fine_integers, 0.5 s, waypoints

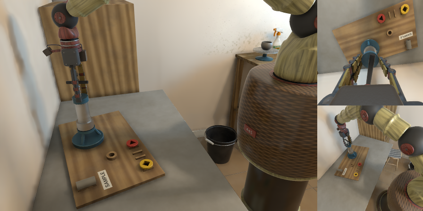R 760 -319 1081, 1 0 -100, 19 98 0, 58. Base. Camera 751 545 1441, -30 -84 -46, -94 35 -2
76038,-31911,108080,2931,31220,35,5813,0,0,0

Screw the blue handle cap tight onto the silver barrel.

75935,-31863,107871,2906,31240,52,8729,-4,-3,0
